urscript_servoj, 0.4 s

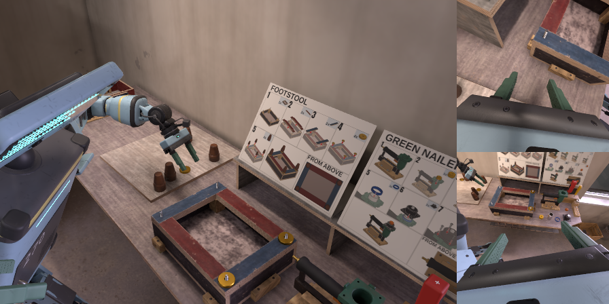R joints 58 78 40 134 -55 90 -3, 293 -303 464, 59 59 -56, 80 -53 28, 110. L joints 133 110 -110 120 -81 53 -26, 397 477 141, 53 -32 -79, -52 -85 0, 61. Torso joints 401. Base. Camera 637 -640 923, -7 84 -54, 100 8 -1
servoj([1.0184, 1.3615, 0.6920, 2.3405, -0.9567, 1.5730, -0.0470]) # right
rq_move(0) # right
servoj([2.3127, 1.9272, -1.9165, 2.1004, -1.4208, 0.9205, -0.4598]) # left
rq_move(113) # left
set_torso([0.401])
set_base([0.000, 0.000, 0.0000])

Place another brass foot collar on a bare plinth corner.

servoj([1.0184, 1.3638, 0.6908, 2.3401, -0.9564, 1.5713, -0.0474]) # right
servoj([2.3427, 2.0181, -1.8968, 1.8789, -1.2860, 1.0670, -0.7714]) # left
